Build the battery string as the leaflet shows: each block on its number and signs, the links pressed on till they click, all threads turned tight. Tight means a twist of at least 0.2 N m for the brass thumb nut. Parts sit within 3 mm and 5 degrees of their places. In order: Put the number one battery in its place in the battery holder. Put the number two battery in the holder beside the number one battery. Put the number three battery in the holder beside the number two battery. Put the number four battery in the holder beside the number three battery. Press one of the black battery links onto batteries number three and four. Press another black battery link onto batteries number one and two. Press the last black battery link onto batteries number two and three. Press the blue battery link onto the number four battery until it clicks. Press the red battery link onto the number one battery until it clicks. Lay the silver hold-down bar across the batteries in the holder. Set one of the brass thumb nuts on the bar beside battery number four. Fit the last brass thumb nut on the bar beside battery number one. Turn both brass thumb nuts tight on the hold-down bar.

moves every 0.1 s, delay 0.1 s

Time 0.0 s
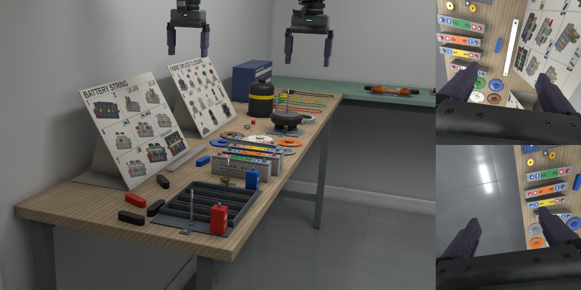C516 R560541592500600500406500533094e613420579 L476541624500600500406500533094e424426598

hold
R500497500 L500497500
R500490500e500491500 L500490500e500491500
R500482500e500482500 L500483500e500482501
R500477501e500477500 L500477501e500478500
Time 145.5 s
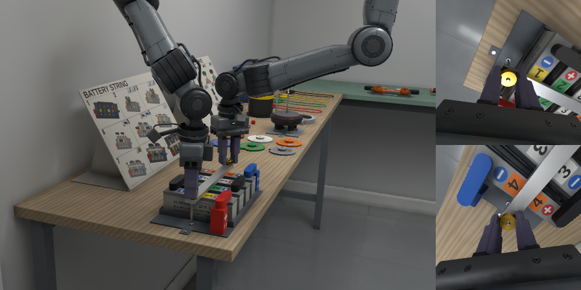C516 R509608576500600500406500465025e592524564 L487608516499600500513500599026e448501568

R499500501499559501500 L502500500500559499500
R499500501500559500500 L502500499500559500500
R499500501500559500500 L502500499500559500500e512517519
R499500501500559500500 L502500499499559500500
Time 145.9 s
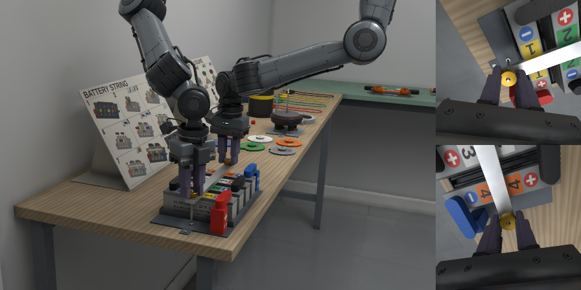C516 R509608576500600500414500552025e585521553 L487608516499600501586500551026e451508575

R499500501500559500500 L501500499499559500500e510511515
R499500500500560500500e483487482 L501500500500560499500e505504506
R500500501501556500500e494496494 L501501500500557499500e500500500
R501500501501534500500e500500500 L501501500500535500500
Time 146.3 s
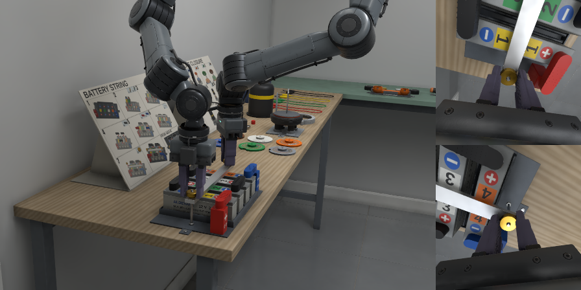C516 R508608576500600499486501599026e576515544 L487608516500600500594500466027e456512581

R501500501500512500500
R500500500500503500500
hold
R500500500500502500500 L501500500500502500500
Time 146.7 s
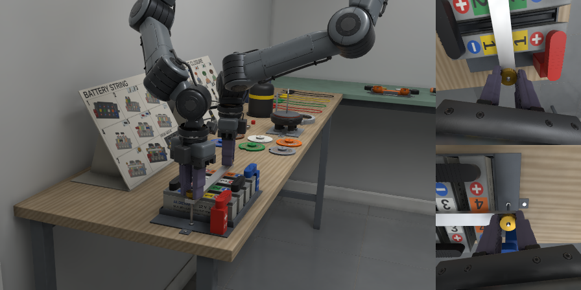C516 R509608576500600500516500599025e576515543 L487608516500600500580500440026e456512581

R500500501500507500500 L501500500500507500500
R500500500500512500500e499500499 L501500500500512500500e499500500
R501500500500509500500 L501500500500509500500
R501500500 L500500500500504500500
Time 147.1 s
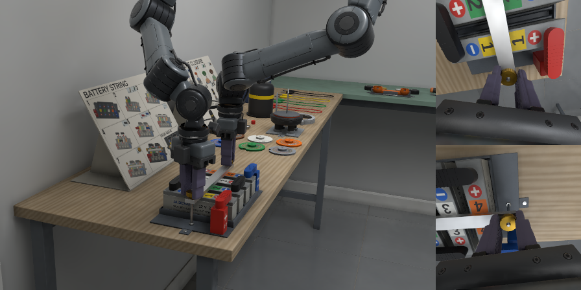C516 R508608576500600500525500597026e575515543 L488608516500600500574501433026e456513581

hold
hold
R501500500500500500516 L500500500500501500516
hold
hold
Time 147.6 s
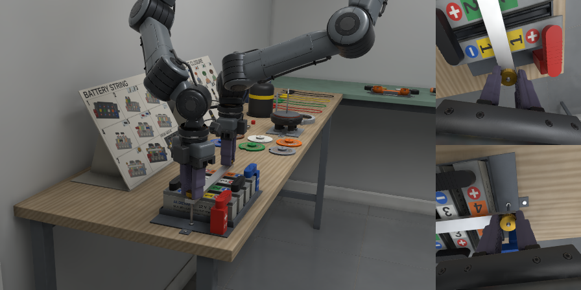C516 R509608576500600500528500596025e575515543 L488608516500600501572500431026e456513581

hold
hold
hold
R499496500500497500500 L500497500500497500500
R499491500500492500500 L500491500500491500500
